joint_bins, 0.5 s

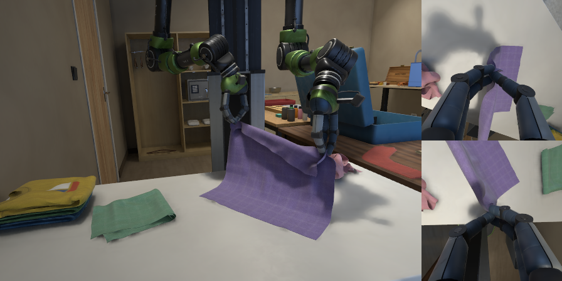R joints -46 -25 122 27 -74 104, 266 3 1004, 27 -1 -96, 41 -90 12, 0, tips 0 -4 144, 12 3 146, -12 3 146. L joints 9 -11 103 34 -59 122, 469 226 963, 14 0 -99, 79 -61 11, 0, tips 0 5 145, 12 -3 146, -12 -5 147. Torso joints 838. Base. Camera 1127 37 1149, -96 -13 -24, -12 99 -4

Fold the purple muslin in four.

123 129 123 128 130 128 0 128 128 128 128 128 128 128 128 128 131 126 126 130 129 124 0 128 128 128 128 128 128 128 128 128 128 128 128 128
